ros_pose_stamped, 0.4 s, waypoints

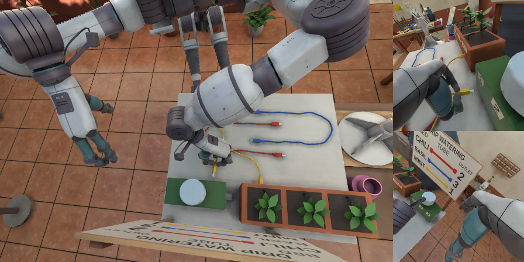R 645 -345 347, 0 0 -100, 100 0 0, 119, tips 21 -14 152, 30 130 154, 6 130 155. L 723 -85 42, 30 -12 -95, -17 -98 7, 0, tips 22 -43 134, 27 -66 136, 9 -56 78. Base. Camera 865 -82 792, -36 -7 -93, 17 98 -14
right_pose: {position: {x: 0.6446, y: -0.3452, z: 0.3469}, orientation: {x: 0.707, y: 0.707, z: 0.000, w: 0.000}}
right_gripper: {position: 0.1190}
right_thumb: {thumb_x: 0.0213, thumb_y: -0.0136, thumb_z: 0.1519}
right_index: {index_x: 0.0299, index_y: 0.1296, index_z: 0.1536}
right_middle: {middle_x: 0.0057, middle_y: 0.1303, middle_z: 0.1545}
left_pose: {position: {x: 0.7226, y: -0.0854, z: 0.0418}, orientation: {x: 0.984, y: -0.078, z: 0.154, w: 0.049}}
left_gripper: {position: 0.0000}
left_thumb: {thumb_x: 0.0223, thumb_y: -0.0429, thumb_z: 0.1338}
left_index: {index_x: 0.0275, index_y: -0.0661, index_z: 0.1363}
left_middle: {middle_x: 0.0086, middle_y: -0.0559, middle_z: 0.0781}
base: {forward: 0.0000, left: 0.0000, turn_left: 0.000}

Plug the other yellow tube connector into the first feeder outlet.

right_pose: {position: {x: 0.6448, y: -0.3451, z: 0.3465}, orientation: {x: 0.707, y: 0.707, z: 0.000, w: 0.000}}
right_thumb: {thumb_x: 0.0212, thumb_y: -0.0135, thumb_z: 0.1519}
left_pose: {position: {x: 0.7362, y: -0.0856, z: 0.0408}, orientation: {x: 0.988, y: -0.020, z: 0.147, w: 0.040}}
left_thumb: {thumb_x: 0.0243, thumb_y: -0.0509, thumb_z: 0.1308}
left_index: {index_x: 0.0285, index_y: -0.0597, index_z: 0.1328}
left_middle: {middle_x: 0.0087, middle_y: -0.0559, middle_z: 0.0780}
base: {forward: -0.0001, left: 0.0000, turn_left: 0.000}
